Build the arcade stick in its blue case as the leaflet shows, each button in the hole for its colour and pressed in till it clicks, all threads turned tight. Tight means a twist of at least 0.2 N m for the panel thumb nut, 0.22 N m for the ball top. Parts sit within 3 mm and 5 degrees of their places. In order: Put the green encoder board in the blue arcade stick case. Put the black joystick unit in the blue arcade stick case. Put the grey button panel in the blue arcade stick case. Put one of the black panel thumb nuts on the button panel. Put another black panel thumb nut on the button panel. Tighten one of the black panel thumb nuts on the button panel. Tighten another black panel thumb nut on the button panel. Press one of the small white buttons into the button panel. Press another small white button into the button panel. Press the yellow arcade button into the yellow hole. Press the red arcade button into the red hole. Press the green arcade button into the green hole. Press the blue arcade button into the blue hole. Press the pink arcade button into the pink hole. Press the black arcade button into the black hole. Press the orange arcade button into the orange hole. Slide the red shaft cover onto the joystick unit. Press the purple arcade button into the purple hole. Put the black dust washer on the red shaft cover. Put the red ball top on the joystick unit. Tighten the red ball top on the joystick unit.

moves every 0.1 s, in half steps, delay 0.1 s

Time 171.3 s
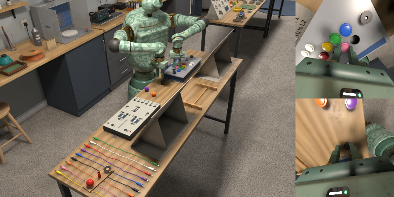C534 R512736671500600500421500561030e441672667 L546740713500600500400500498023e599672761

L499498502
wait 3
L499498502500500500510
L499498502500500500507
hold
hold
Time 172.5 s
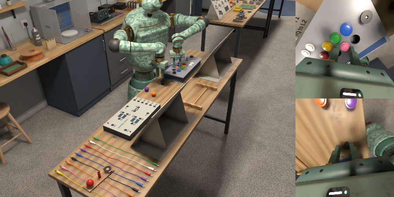C534 R512736672500600500421500561030e442672667 L547738713500600500400500498030e600671762

R516528526 L574476551
R507524514 L585484558
L587486558
R499500502 L586488560
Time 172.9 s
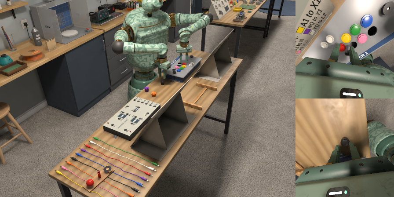C534 R516741677500600500421500561030e446674666 L562733723500600499400500498030e610668776

L584488559
L578488553
L565490543
L538494528
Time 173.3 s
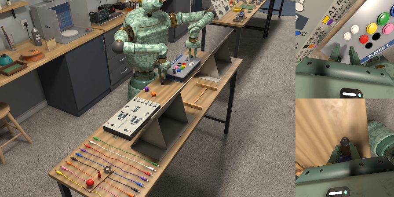C534 R516741677500600500421500561030e446674666 L580730735500600499400500498030e619669796

L513498512
hold
hold
R499514502
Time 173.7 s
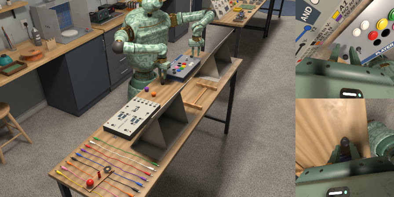C534 R516741677500600500421500561030e446674666 L585730738500600500400500498030e620670801

R497528501
R497530501
R499524502 L500498500
R499518502
